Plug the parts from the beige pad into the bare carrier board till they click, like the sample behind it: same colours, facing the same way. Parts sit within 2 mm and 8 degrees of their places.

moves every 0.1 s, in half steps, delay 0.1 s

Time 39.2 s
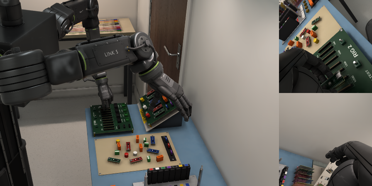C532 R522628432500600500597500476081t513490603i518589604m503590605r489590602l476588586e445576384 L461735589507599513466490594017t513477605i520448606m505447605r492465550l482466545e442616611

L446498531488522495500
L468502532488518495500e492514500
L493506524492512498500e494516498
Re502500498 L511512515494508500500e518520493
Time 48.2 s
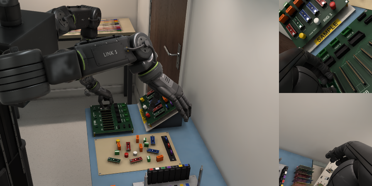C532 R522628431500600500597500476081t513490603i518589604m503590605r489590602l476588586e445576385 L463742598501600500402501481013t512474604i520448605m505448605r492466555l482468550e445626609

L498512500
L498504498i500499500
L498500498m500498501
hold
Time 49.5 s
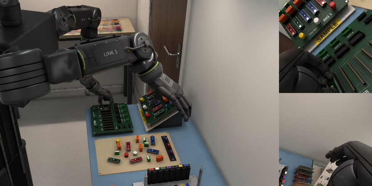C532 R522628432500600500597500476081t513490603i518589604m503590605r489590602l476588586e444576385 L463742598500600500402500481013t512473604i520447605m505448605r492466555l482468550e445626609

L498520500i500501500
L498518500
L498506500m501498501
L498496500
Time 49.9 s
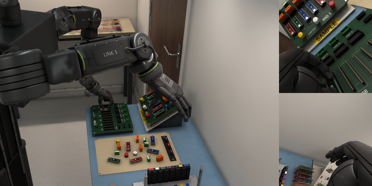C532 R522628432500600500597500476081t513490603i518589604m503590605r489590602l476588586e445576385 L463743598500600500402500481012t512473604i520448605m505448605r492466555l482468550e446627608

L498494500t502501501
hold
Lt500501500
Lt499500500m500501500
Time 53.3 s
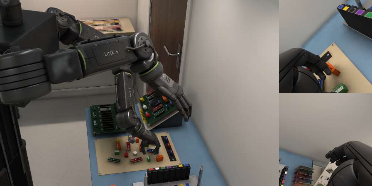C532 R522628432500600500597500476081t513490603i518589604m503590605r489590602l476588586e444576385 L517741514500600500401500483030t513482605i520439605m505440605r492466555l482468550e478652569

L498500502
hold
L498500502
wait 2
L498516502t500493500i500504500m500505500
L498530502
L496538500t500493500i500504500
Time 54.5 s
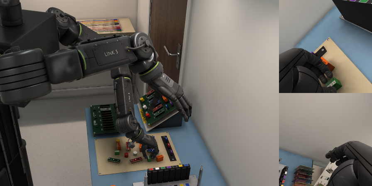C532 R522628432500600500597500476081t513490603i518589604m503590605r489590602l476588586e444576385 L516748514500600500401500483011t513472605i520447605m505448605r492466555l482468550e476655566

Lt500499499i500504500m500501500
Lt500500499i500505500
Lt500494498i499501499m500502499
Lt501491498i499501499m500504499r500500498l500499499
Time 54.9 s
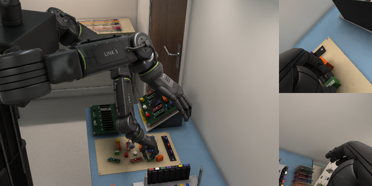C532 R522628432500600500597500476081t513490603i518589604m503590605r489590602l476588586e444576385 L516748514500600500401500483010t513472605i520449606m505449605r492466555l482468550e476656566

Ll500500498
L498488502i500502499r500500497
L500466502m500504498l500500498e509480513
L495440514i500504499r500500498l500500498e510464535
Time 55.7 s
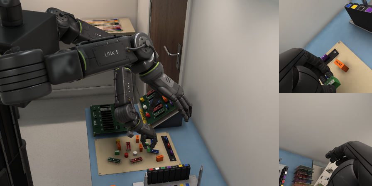C532 R522628432500600500597500476081t513490603i518589604m503590605r489590602l476588586e444576385 L514736521501600500401501483009t513470605i520448605m506449605r492466551l482467546e477649574

L450474639500498502500i499503499r499499499e440440603
L448488645e433442594
L448494647e429442586
L446498647500498500500e430442576
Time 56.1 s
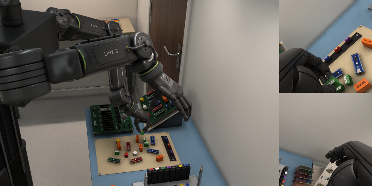C532 R522628432500600500597500476081t513490603i518589604m503590605r489590602l476588586e444576385 L506732546500600500402500483009t513470605i520448605m506449605r491465550l482466545e465637595

L446498647
L446498647
L446498647
L446500647
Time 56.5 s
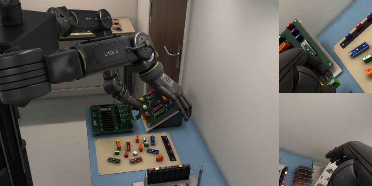C532 R522628432500600500597500476081t513490603i518589604m503590605r489590602l476588586e444576385 L498732569500600500402500482009t513470605i520448605m506449605r491465550l482466545e454627605

L448500647
L450506639
L453516628
L460532600500498500500
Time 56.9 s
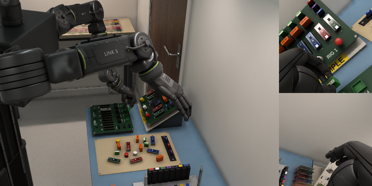C532 R522628432500600500597500476081t513490603i518589604m503590605r489590602l476588586e444576385 L490733592500600500402500482009t513470605i520448605m506449605r491465550l482466545e446621609

L475544563
L486542531
L493528510
hold
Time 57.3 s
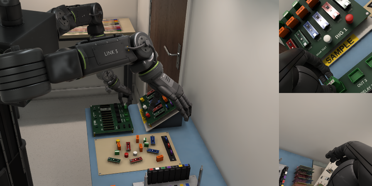C532 R522628432500600500597500476081t513490603i518589604m503590605r489590602l476588586e444576385 L487739600500600499402500481009t513470605i520448605m506449605r491465550l482466545e447624608

hold
hold
hold
L498500500500506500500
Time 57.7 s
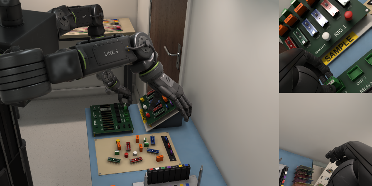C532 R522628432500600500597500476081t513490603i518589604m503590605r489590602l476588586e444576385 L487740600500600500402500481009t513470605i520448605m506449605r491465550l482466545e447625608

L498504500502512500500
L498508500
L498510500
hold
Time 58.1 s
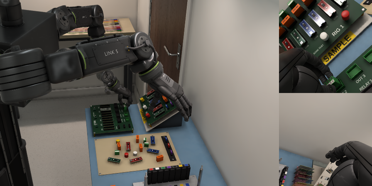C532 R522628432500600500597500476081t513490603i518589604m503590605r489590602l476588586e444576385 L487741600500600500401500486009t513470605i520448605m506449605r491465550l482466545e448626608

hold
hold
hold
L498504498t500491497m499506498
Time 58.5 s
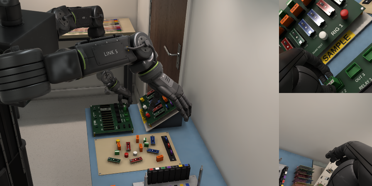C532 R522628432500600500597500476081t513490603i518589604m503590605r489590602l476588586e444576385 L487741601500600500401500486009t513470605i520448605m506449605r491465550l482466545e448626608

L498506498t501483494i499507498m499509496
L496510498t502474488i498511496m499513493r500499499
L498514498t503473488i498512496m499514493l500499499
L498518498t503474488r500499498
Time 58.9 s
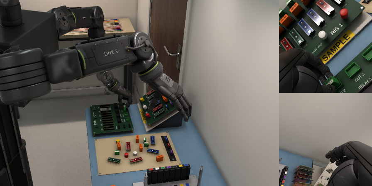C532 R522628432500600500597500476081t513490603i518589604m503590605r489590602l476588586e444576385 L487742601500600500401500486007t512469604i519449605m505450605r491465549l482466545e448627608

L498522498l500499498
L498526498m500513494
L498528498r500499499
hold
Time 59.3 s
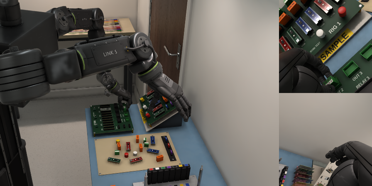C532 R522628431500600500597500476081t513490603i518589604m503590605r489590602l476588586e445576385 L487744600501600501401501486006t512469604i519450605m505450604r491464548l481465543e449629607

hold
hold
L498520502498502502500t504473487m500511495
hold
hold
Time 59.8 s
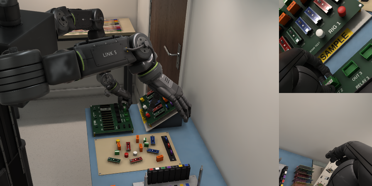C532 R522628431500600500597500476081t513490603i518589604m503590605r489590602l476588586e445576385 L487744600501600501401501487006t512469604i519450605m505451603r491463547l481465543e449629607

L498520500
hold
L498514500t502479492i499508498m499508498
L498506500t501484494i499505498m499506499
L498502500t501487496i500504499m499505500
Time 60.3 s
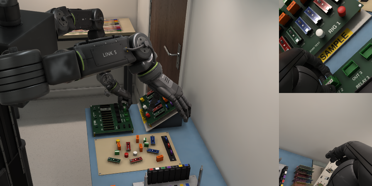C532 R522628431500600500597500476081t513490603i518589604m503590605r489590602l476588586e445576385 L487744600500600500401501487007t513470604i520449605m506450604r491463547l481465543e449629607

L498502500t501489497i500503499m499504500
L498498500t501491498i500502500m500503500
L496494500t500492498m500502500r500501500l501500501
L496492500i499501500r500501501
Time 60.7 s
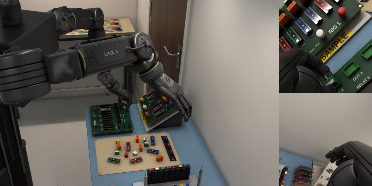C532 R522628432500600500597500476081t513490603i518589604m503590605r489590602l476588586e444576385 L487743600500600500401500487008t513470605i520449605m505450605r491464547l482465543e448628607

Lt500493498r500501502l501501502
Lt500494498r500501502
Li500502499r500501502l500501502
Lt500495498
Lr500500502
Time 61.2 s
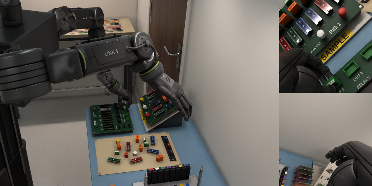C532 R522628432500600500597500476081t513490603i518589604m503590605r489590602l476588586e444576385 L487743600500600500401500487009t513471605i520448605m505449606r492465550l482466546e448627607

L498494498t500496499i500501500m500502499r500500501
L500476494t500499500m500501500r500500499
L503456482t500501500i500499500m500499500r500500499
L513450451t500501500i500499500m500499500
L523456417500504500500t500505500i500496500m500496500r500500501
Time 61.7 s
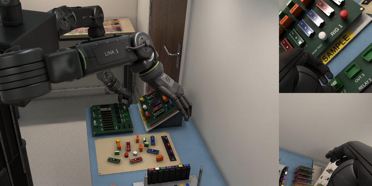C532 R522628432500600500597500476081t513490603i518589604m503590605r489590602l476588586e444576385 L487739599500600500401500487010t513471605i520448605m505449606r492465550l482466546e447623609

L532472390500506500500t500510500i500491500m500491500r500500502l500501502
L539486374500508500500t500511500i500491500m500491500r500500503l501501502e535522482
L541494366500508500500t500508500i500495500l501501502
L542498362500508500500
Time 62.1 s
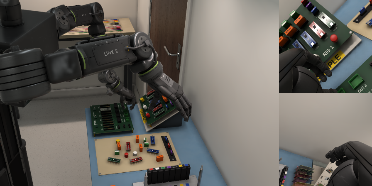C532 R522628432500600500597500476081t513490603i518589604m503590605r489590602l476588586e444576385 L493735582500600500401500490028t513480605i520439605m505440606r492465552l482467547e451625607

L540500362500508500500r500500502l500500501
L539502364500508500500l500500501
L537508374500508500500l500500501
L532516388500508500500l500500501e557548445
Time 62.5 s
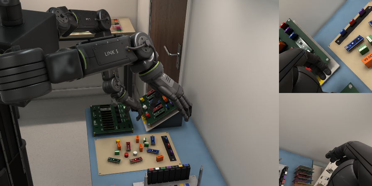C532 R522628432500600500597500476081t513490603i518589604m503590605r489590602l476588586e444576385 L500735561500600500400500494031t513483605i520439605m505439606r492465554l482467549e459633600

L523526415498508500500r500501501l500500501
L515532441
L508526468
L503514484500502500500
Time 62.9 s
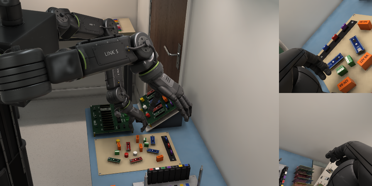C532 R522628432500600500597500476081t513490603i518589604m503590605r489590602l476588586e444576385 L504739548500600500400500498031t513483605i520439605m505439606r492466555l482467550e464638595

hold
hold
hold
L498514500500502498500t500496500i500503500m500504500
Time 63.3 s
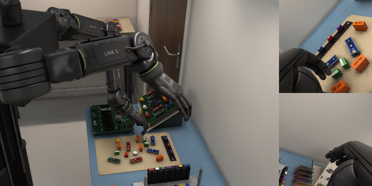C532 R522628432500600500597500476081t513490603i518589604m503590605r489590602l476588586e444576385 L504741546500600500400500498031t513483605i520439605m505439606r492466555l482467550e465640593

L498530498t500494500i500505500m500506500
L496538498t500493500i500505500m500506500
L498534498500502500500t500494500i500505500m500506500
L498526500t500495500i500505500m500506500
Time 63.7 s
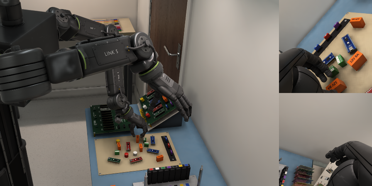C532 R522628432500600500597500476081t513490603i518589604m503590605r489590602l476588586e444576385 L504746546500600500400500499019t513476605i520444605m505445606r492466555l482467550e466643591

Lt500494500i500505500m500506500
L498508500t500494500i500506500m500506500
Lt500494500i500506500m500506500
Lt500499499i500506500m500501499
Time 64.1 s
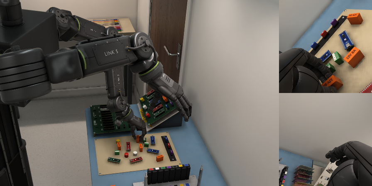C532 R522628432500600500597500476081t513490603i518589604m503590605r489590602l476588586e444576385 L504748546500600500400500500009t513472606i520450606m505450607r492466555l482467550e466644590

Lt500493498i500502499m500504498
Lt501490497i499503498m500505497r500500498l500499498
Li499502498l501500498
L496488500t501491497m499504498r500500497
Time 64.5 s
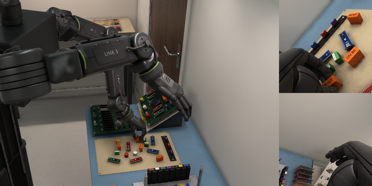C532 R522628432500600500597500476081t513490603i518589604m503590605r489590602l476588586e444576385 L504748546500600500400500500009t513472605i520450606m506451606r492466555l482467549e466645590

L496466500l501500498
L496448502500510500500
L494438508500526500500t500492498i499504499m500505498r500500498l500500498
L489438517500552500500e484436545
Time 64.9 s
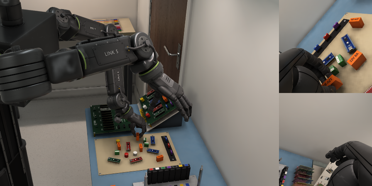C532 R522628432500600500597500476081t513490603i518589604m503590605r489590602l476588586e444576385 L504742546500600500400500505009t513471605i520450605m505451606r492466552l483467547e465640593

L480444529500580500500
L474454539500600500500
L467462546500610498500r500499499l500499499
L465474548500608500500
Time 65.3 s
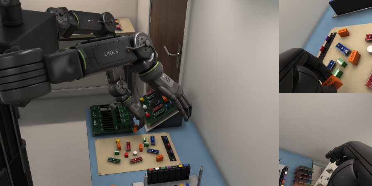C532 R522628432500600500597500476081t513490603i518589604m503590605r489590602l476588586e444576385 L502734550500600500410500544009t513472605i520450605m506451606r492467551l482467546e461632600

L465484548500594502500
L467490546502580502500
L471492547502574502500
L469492548502584500500
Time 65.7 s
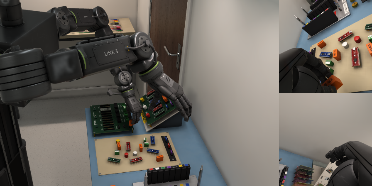C532 R522628432500600500597500476081t513490603i518589604m503590605r489590602l476588586e444576385 L497732557500600500444500583009t513472605i520450605m506451606r492466550l482466545e452628605

L467494552500596500500
L463496556500608500500
L461498558500614500500
L461498558500616500500
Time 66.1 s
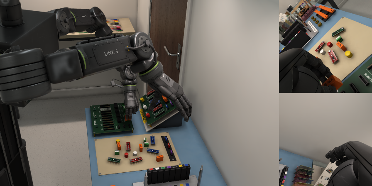C532 R522628432500600500597500476081t513490603i518589604m503590605r489590602l476588586e444576385 L491731567501600500502500600009t513472605i520450605m506451606r492466550l482466545e450630606

L461498558500616500500
L461498560500616502500
L463500560502616502500
L463504556502616502500
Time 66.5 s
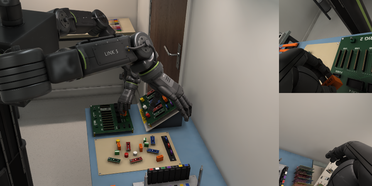C532 R522628432500600500597500476081t513490603i518589604m503590605r489590602l476588586e444576385 L485731577501600499561500579009t513472605i520450605m506451606r492466550l482466545e453632604

L465506552502614500500
L469514546502604500500
L474520539502588500500
L482532529502558500500
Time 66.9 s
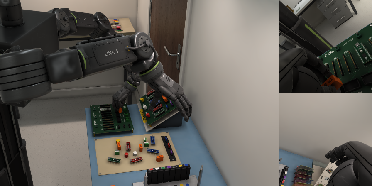C532 R522628432500600500597500476081t513490603i518589604m503590605r489590602l476588586e444576385 L480733585500600499595500532009t513472605i520450605m506451606r492466550l482466545e455635602

L487542517502532500500
L494534508
L496520502
hold
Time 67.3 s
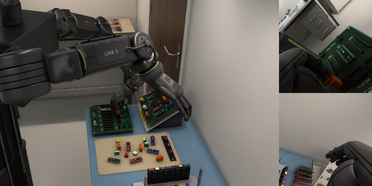C532 R522628432500600500597500476081t513490603i518589604m503590605r489590602l476588586e444576385 L478738587500600499598500519009t513472605i520450605m506451606r492466550l482466545e456638600

hold
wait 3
L498498496
hold
hold
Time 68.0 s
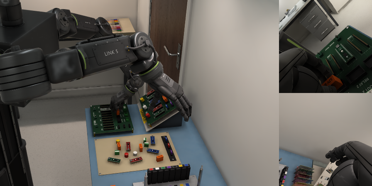C532 R522628432500600500597500476081t513490603i518589604m503590605r489590602l476588586e444576385 L479739587500600500598500519009t513472605i520450605m506451606r492466550l482466545e456639599

hold
hold
L500500498500504500500
L500502498500506500500
L500506498500506500500
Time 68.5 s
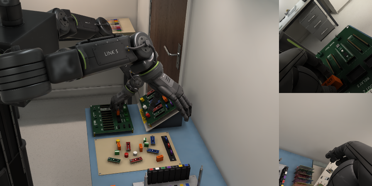C532 R522628432500600500597500476081t513490603i518589604m503590605r489590602l476588586e444576385 L479739587500600500599500517009t513472605i520450605m506451606r492466550l482466545e457639599

L500508500
hold
L498502500
hold
